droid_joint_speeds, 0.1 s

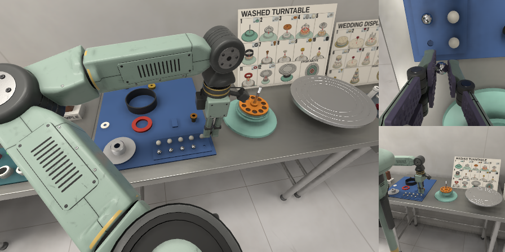R joints -46 107 73 128 66 93 8, 547 -132 75, -1 0 -100, 100 -7 -1, 14. Torso joints 561. Base. Head -10 50. Camera 232 -13 486, 63 -11 -77, -17 -99 0

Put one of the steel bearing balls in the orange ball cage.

[0.58, 0.14, 0.24, -0.78, -0.02, 0.01, -0.19, 0.92, 0.000, 0.000, 0.000, 0.00, 0.00, 0.00]
